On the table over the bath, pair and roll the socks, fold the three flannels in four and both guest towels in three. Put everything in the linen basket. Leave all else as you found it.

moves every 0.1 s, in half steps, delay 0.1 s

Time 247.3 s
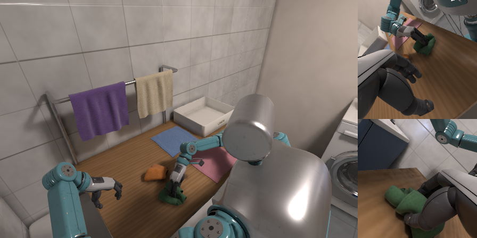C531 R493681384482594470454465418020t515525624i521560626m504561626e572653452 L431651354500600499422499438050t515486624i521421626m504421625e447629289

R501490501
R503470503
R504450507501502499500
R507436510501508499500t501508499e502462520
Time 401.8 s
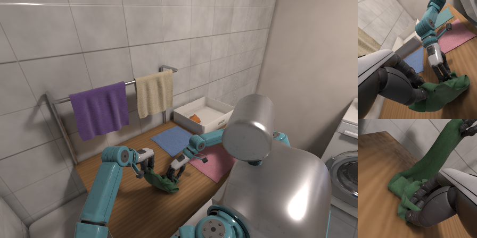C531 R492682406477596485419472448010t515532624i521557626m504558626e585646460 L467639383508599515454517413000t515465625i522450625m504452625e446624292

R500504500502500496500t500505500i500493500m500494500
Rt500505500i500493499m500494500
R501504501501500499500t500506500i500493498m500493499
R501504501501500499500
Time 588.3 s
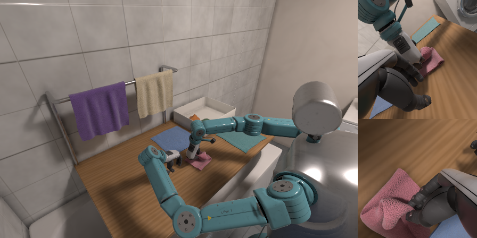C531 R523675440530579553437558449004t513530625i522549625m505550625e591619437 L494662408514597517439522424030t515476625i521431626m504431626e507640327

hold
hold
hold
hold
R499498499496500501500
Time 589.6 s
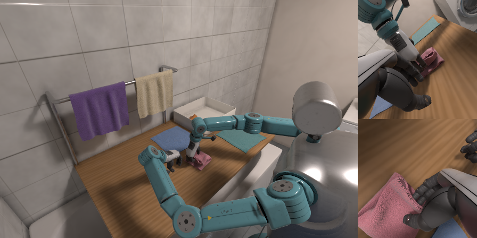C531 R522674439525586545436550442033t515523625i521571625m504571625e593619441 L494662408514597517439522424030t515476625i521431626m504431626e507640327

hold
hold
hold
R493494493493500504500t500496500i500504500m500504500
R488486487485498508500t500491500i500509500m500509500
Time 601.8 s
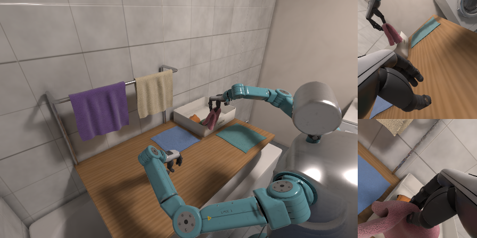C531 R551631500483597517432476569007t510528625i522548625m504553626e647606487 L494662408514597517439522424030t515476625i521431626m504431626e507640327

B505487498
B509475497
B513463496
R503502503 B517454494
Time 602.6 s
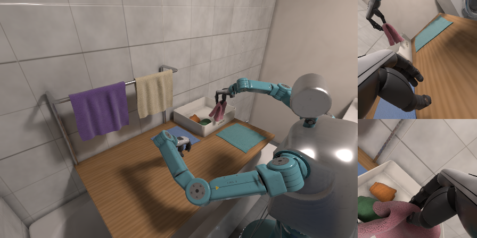C531 R570631532483597518434476571007t510528625i522548625m504552626e667606520 L510662443515597517436522426030t515476625i521431626m504431626e522640365

B519447494
B517454495
B513463495
B509473496
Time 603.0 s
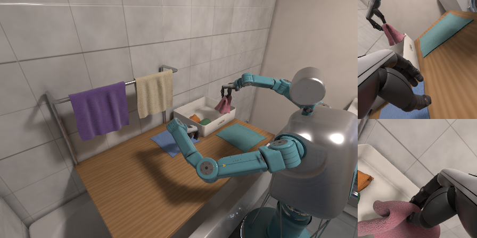C531 R583631555483597518435476572007t510528625i522548625m504553626e680606540 L522662467515598516435522427030t515476625i521431626m504431626e532640387

B505485498
hold
hold
hold
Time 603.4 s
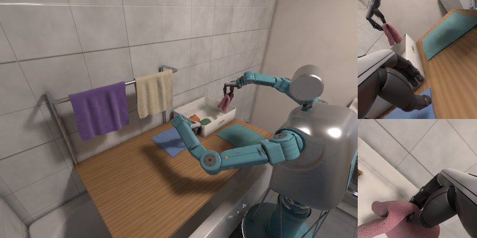C531 R587631561484597518435476572007t510528625i522548625m504553626e682606543 L525662473515597516435522428030t515476625i521431626m504431626e534640391

hold
hold
hold
hold
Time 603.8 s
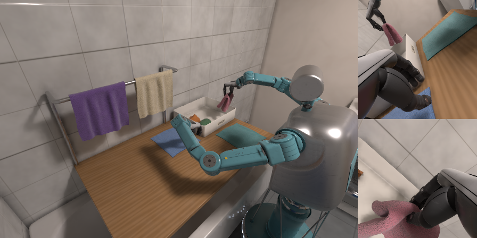C531 R587631560484597518435476572007t510528625i522548625m504553626e682606543 L525662472515597517435522428030t515476625i521431626m504431626e534640391

hold
hold
hold
R493502507
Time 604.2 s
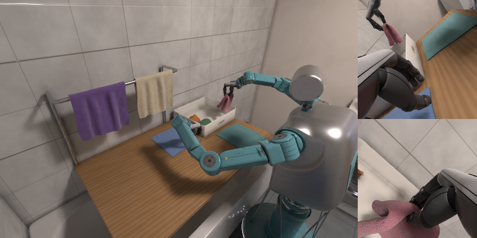C531 R587631561484597518435476572007t510528625i522548625m504553626e682606543 L525662472515597517435522428030t515476625i521431626m504431626e534640391

R484504515501500501500
R473508521503500503500
R467512527503500503500
R464516532505500503500
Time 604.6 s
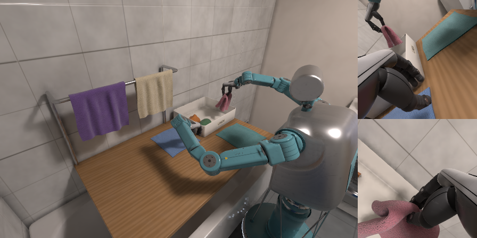C531 R583632564483597519436474572007t510528625i522548625m504553626e678608543 L525662472515597517435522428030t515476625i521431626m504431626e534640391

R464518532505500503500
R466522531504500504500
R466526531504502504500
R467528529505502506500
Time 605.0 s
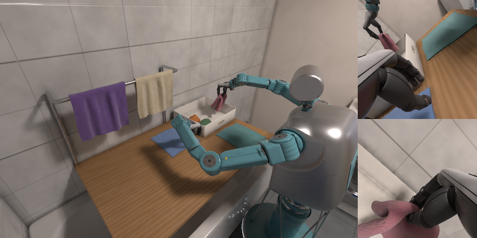C531 R575636571481596522436471571007t510528625i522548625m504553626e672611541 L525662472515597517435522428030t515476625i521431626m504431626e534640391

R469532525505500506500
R473536524505500506500e479514495
R476540524505500503500
R478542520505500503500
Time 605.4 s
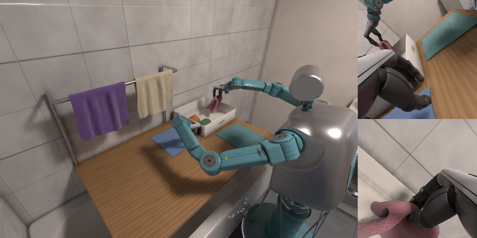C531 R569644577478594525438467571007t510528625i522548625m504553626e667614540 L525662472515597517435522428030t515476625i521431626m504431626e534640391

R482544519
R485548516503500503500
R489548512
R499548501500500500500
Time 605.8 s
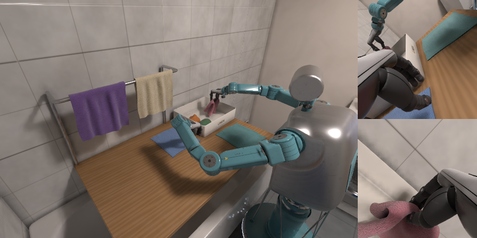C531 R565653581476593527438464570007t510528625i522548625m504553626e664620538 L525662472515597517435522428030t515476625i521431626m504431626e534640391

R509544492495500497500
R520534480492500494500
R529526469492500494500
R532522466493500493500e529500512
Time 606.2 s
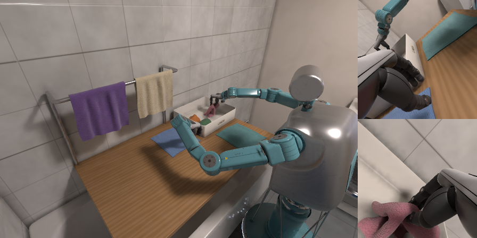C531 R567662578479595523437469571007t510528625i522548625m504553626e667624540 L525662472515597517435522428030t515476625i521431626m504431626e534640391

R532522466491500492500e525496510
R530522468488500489500
R530522468484500485500
R529524469480500480500
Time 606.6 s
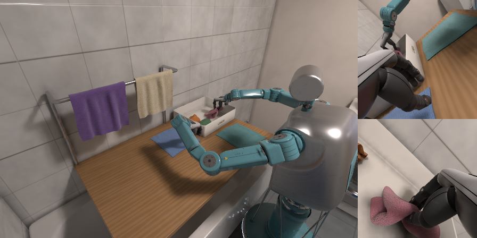C531 R575667570485598517435478573007t510528625i522548625m504552626e671623541 L525662472515597517435522428030t515476625i521431626m504431626e534640391

R526524472476502479500
R526524472474502477500
R526522472474500477500
R523520474477498480500
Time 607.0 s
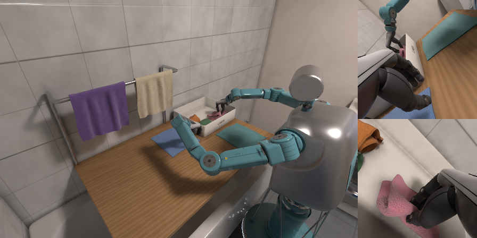C531 R581672563501600499434501575007t511527625i522547625m504552625e670623541 L525662472515597517435522428030t515476625i521431626m504431626e534640391

R518518478481500482500
R515514484484500485500
R511508488488500489500
R505504493
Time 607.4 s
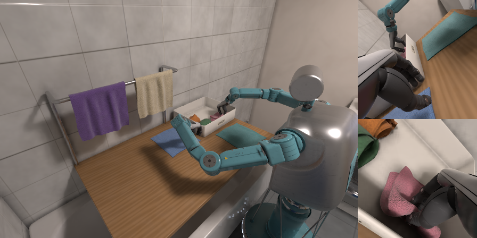C531 R585676559512598486435519573007t511527625i522547625m504551625e668623540 L525662472515597517435522428030t515476625i521431626m504431626e534640391

R501502499
hold
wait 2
R500500500499500499500i499494498m500497499
Rt505510498i499502500m500504500
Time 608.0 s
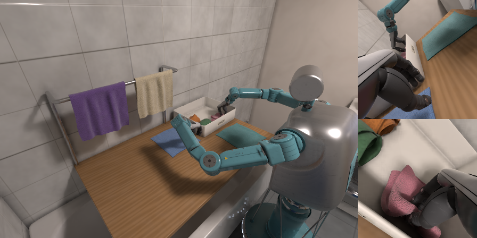C531 R586676558514598485435521573007t511527625i522547625m504551625e668623540 L525662472515597517435522428030t515476625i521431626m504431626e534640391

R499498501499500499500t504499499i500518503m500516501
R499498501499500499500t504491499i501528501m500522500
R499498501497500497500t504489499i500526500m500519499
Ri499519498m500511500
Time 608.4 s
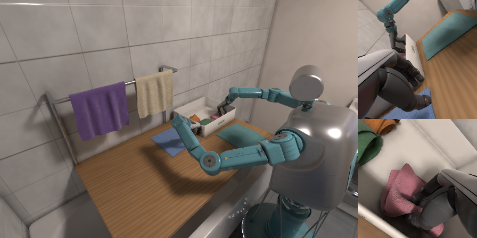C531 R585676558515597483435522573030t514523624i522566628m504569626e667623539 L525662472515597517435522428030t515476625i521431626m504431626e534640391

R500500500499500499500t500497500i499509498m500504500
R500500500499500499500
R499498501499500499500i500500499
R499498501499500499500i500499500
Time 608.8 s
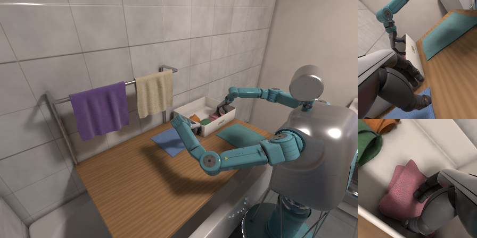C531 R585676558516597482436524573045t515517624i521578625m504576625e666623539 L525662472515597517435522428030t515476625i521431626m504431626e534640391

R499498501499500499500
R499500501499500499500
R500500500
hold
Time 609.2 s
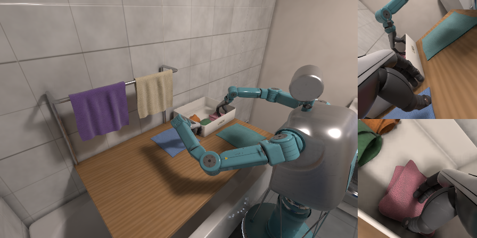C531 R585675559517597481436526572044t515517624i521577625m504576625e665623539 L525662472515597517435522428030t515476625i521431626m504431626e534640391

hold
hold
R500488500
R500472500501500501500
R501458499504500504500e508474506
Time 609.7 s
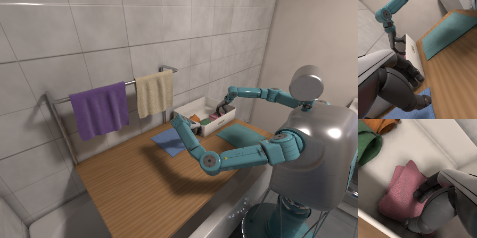C531 R585674559517597481436525572044t515517624i521577625m504576625e666622539 L525662472515597517435522428030t515476625i521431626m504431626e534640391

R503450497505500506500
R504442496507500507500
R506440495508500506500
R508440491509500508500
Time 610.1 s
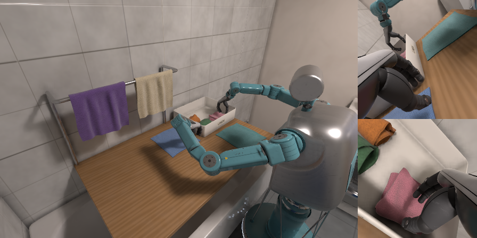C531 R586662558512598486435519573044t515517624i521577625m504576625e669616541 L525662472515597517435522428030t515476625i521431626m504431626e534640391

R511442488511500509500
R518446481513498512500
R524450473515494514500
R532462466512492513500
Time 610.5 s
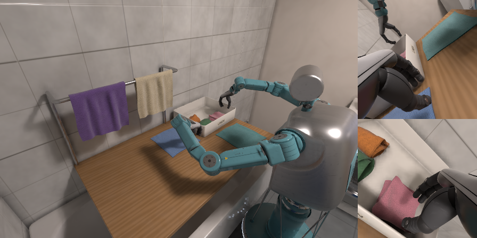C531 R588650555504600495433506574044t515517624i521577625m504576625e677612543 L525662472515597517435523428030t515476625i521431626m504431626e534640391

R536474462509490510500e552488510
R535486461507490507500
R532492464505492506500
R524496473504494504500
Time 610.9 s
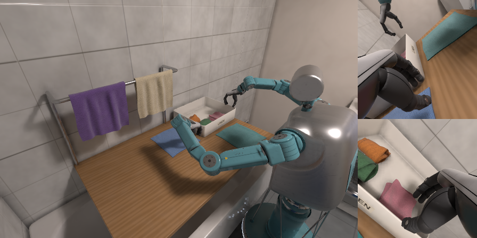C531 R595645547497600503428496569044t515517624i521577625m504576625e687611545 L525662472515597517435523428030t515476625i521431626m504431626e534640391

R517498483503496503500
R510500491
hold
hold
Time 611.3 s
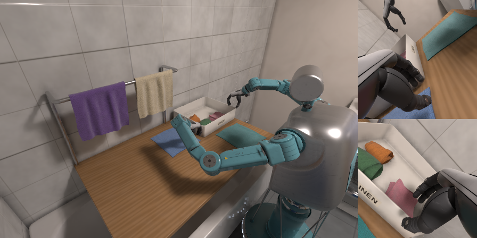C531 R599645544494600505426493567044t515517624i521577625m504576625e690611545 L525662472515597517435522428030t515476625i521431626m504431626e534640391

hold
B496499499
B485494496
B470488492
